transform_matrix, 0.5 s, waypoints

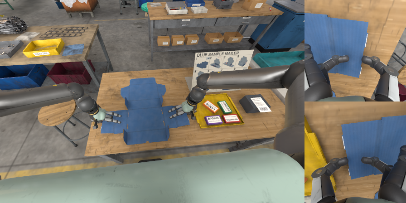R 454 -265 800, 0 7 -100, 0 100 7, 29, tips 0 -25 131, 23 103 129, 0 22 131, -23 103 129. L 455 274 799, -1 -6 -100, 0 100 -6, 28, tips 0 24 131, 23 -102 129, 0 -22 131, -23 -102 129. Base. Head -6 56. Camera 126 -7 1486, 55 -6 -83, -10 -99 0
right matrix: -1.000 0.001 -0.005 0.454 0.001 0.998 0.068 -0.265 0.005 0.068 -0.998 0.800; gripper: 0.029; thumb: 0.000 -0.025 0.131; index: 0.023 0.103 0.129; middle: 0.000 0.022 0.131; ring: -0.023 0.103 0.129
left matrix: -1.000 0.003 -0.007 0.455 0.003 0.998 -0.059 0.274 0.006 -0.059 -0.998 0.799; gripper: 0.028; thumb: 0.000 0.024 0.131; index: 0.023 -0.102 0.129; middle: 0.000 -0.022 0.131; ring: -0.023 -0.102 0.129
base: 0.000 0.000 0.000
head: -0.105 0.976

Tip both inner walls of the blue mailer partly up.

right matrix: -1.000 0.001 0.002 0.454 0.001 0.998 0.066 -0.261 -0.002 0.066 -0.998 0.803; gripper: 0.013; thumb: 0.000 -0.016 0.125; middle: 0.000 0.022 0.130
left matrix: -1.000 0.011 -0.005 0.457 0.011 0.998 -0.059 0.269 0.005 -0.059 -0.998 0.803; gripper: 0.012; thumb: 0.000 0.016 0.125; index: 0.023 -0.101 0.130; ring: -0.023 -0.101 0.130
head: -0.103 0.976
